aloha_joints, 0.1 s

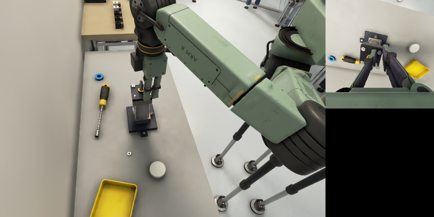R joints -77 106 70 112 67 101 109, 624 120 167, 0 -1 -100, -50 87 -1, 15. Torso joints 601. Base. Camera 575 513 584, 1 -63 -78, -99 -11 8
[-1.337, 1.846, 1.227, 1.962, 1.173, 1.763, 1.906, 0.13, 0.601, 0.000, 0.000, 0.000]

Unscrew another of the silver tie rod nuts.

[-1.336, 1.845, 1.226, 1.967, 1.178, 1.760, 2.381, 0.06, 0.602, 0.000, 0.000, 0.000]
